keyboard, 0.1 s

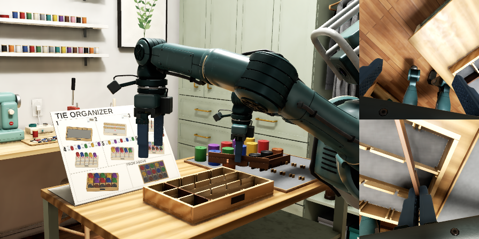R 203 337 1302, -3 100 2, 27 -1 96, 4. L -61 201 875, 0 100 0, 21 0 98, 110. Base. Camera 443, 0 16 99, 100 -2 0

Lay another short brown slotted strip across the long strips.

R> a15 s15 e4 x4
